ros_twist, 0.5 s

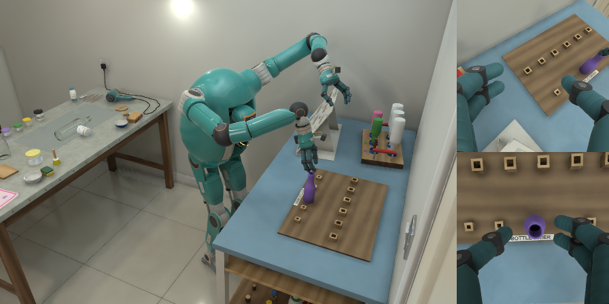R 626 -95 189, 32 11 -94, 35 -94 1, 47, tips 0 -32 146, 12 32 146, -12 32 147. L 536 193 346, 71 -26 -66, -34 -94 0, 65, tips 0 42 145, 12 -41 147, -12 -41 146. Base. Camera 1342 -1241 1037, -62 59 -51, 69 72 -1

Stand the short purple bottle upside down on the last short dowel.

right_twist: {linear: {x: -0.004, y: -0.004, z: -0.040}, angular: {x: 0.02, y: 0.00, z: 0.00}}
right_gripper: {position: 0.047}
right_thumb: {thumb_x: 0.000, thumb_y: 0.000, thumb_z: 0.000}
right_index: {index_x: 0.000, index_y: 0.000, index_z: 0.000}
right_middle: {middle_x: 0.000, middle_y: 0.000, middle_z: 0.000}
left_twist: {linear: {x: -0.001, y: -0.002, z: 0.001}, angular: {x: 0.00, y: -0.01, z: -0.01}}
left_gripper: {position: 0.066}
left_thumb: {thumb_x: 0.000, thumb_y: 0.000, thumb_z: 0.000}
left_index: {index_x: 0.000, index_y: 0.000, index_z: 0.000}
left_middle: {middle_x: 0.000, middle_y: 0.000, middle_z: 0.000}
cmd_vel: {linear: {x: 0.000, y: 0.000}, angular: {z: 0.000}}
